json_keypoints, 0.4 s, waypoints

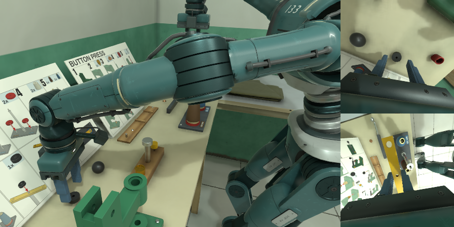R 405 -116 290, 0 0 -100, -100 0 0, 22. L 563 423 46, -1 0 -100, -26 97 0, 51. Base. Camera 236 730 445, 25 -86 -45, -96 -29 3
{"right": {"points": [404.9, -115.6, 410.2, 425.7, -116.1, 290.2, 384.2, -116.3, 290.2]}, "left": {"points": [564.0, 423.7, 165.8, 553.9, 457.7, 45.8, 572.3, 388.9, 45.9]}, "base": [0.0, 0.0, 0.000]}

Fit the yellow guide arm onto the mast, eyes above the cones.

{"right": {"points": [401.1, -118.1, 413.2, 418.8, -118.8, 293.1, 381.9, -118.9, 293.3]}, "left": {"points": [564.2, 423.9, 165.7, 554.0, 458.0, 45.7, 572.4, 389.2, 45.7]}}
